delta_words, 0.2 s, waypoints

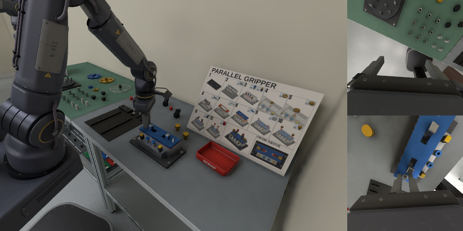R -95 417 594, 0 100 0, -18 0 -98, 17. L -689 264 905, 0 100 0, 94 0 -35, 110. Base. Camera 494, 2 53 85, 100 -4 0

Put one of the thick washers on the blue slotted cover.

R right 0 open 15 L right 0 B500500500
